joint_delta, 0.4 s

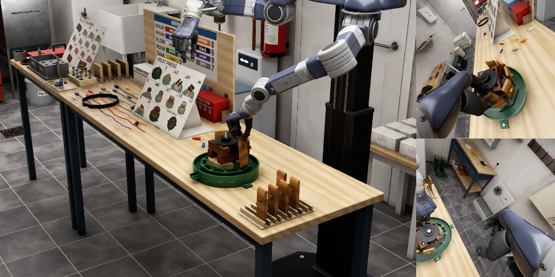R joints 62 91 -72 103 88 -71 11, 500 -212 433, 0 0 -100, 86 50 0, 28, tips 15 17 125, 15 77 125, 6 44 74, -10 40 66, -21 39 60. L joints 29 82 -121 92 98 -25 -18, 412 0 171, -10 -2 -99, -28 96 1, 7, tips 15 -36 124, 24 -57 125, 6 -57 125, -10 -43 55, -22 -42 50. Torso joints 787. Base. Camera 1618 1647 979, -50 -78 -37, -84 54 -1

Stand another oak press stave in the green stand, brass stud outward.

R500500500500500500500499t500500500i500500500m500500500r500500500l500500500 L496488497490495504497493t502480492i498509497m499510495r500500500l500500500 B500500500
